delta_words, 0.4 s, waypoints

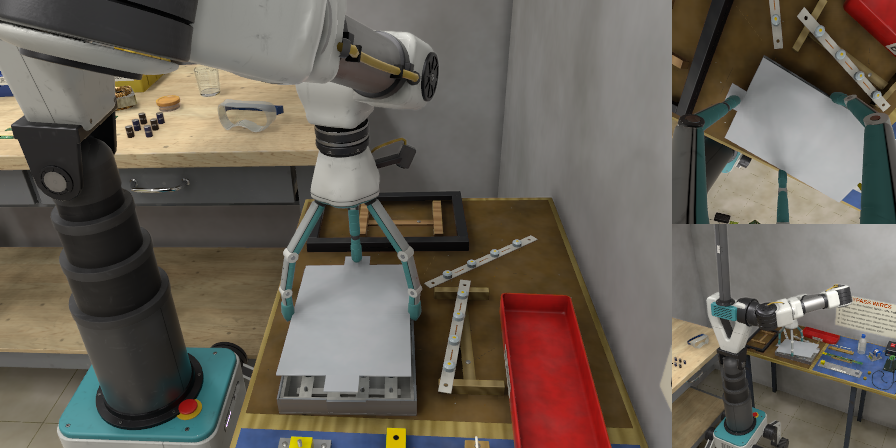R -12 484 623, 0 100 0, -8 0 -100, 157, tips 0 -81 202, 76 40 200, -77 42 201. Camera 1234, -4 52 85, 100 7 0

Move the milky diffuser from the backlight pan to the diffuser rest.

R up 11 near 1 tipaway 6 close 16t500500500i490498502m508498502
